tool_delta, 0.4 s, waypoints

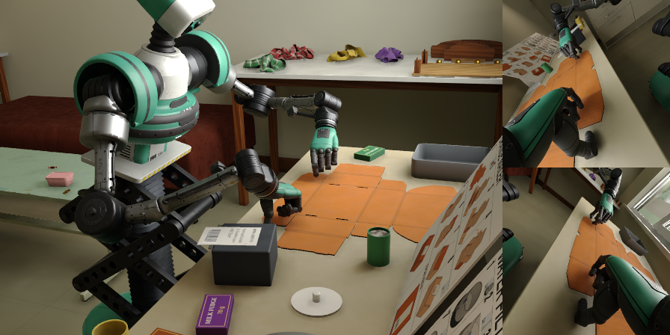R 32 572 1191, 7 99 9, 55 -11 83, 30, tips 16 16 107, 16 79 107, 6 43 75, -10 40 66, -21 39 60. L 155 572 1486, -3 99 -12, 22 12 97, 30, tips 15 -16 107, 16 -79 107, 6 -43 75, -10 -40 66, -21 -39 60. Base. Camera 1311, -2 34 94, 100 6 0

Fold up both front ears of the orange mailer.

R502514503499501500501t500499501i500500500m500500499r500500500l500500500 L500487502501500501502t501502501i500500500m500499500r500500500l499500500 B500500500
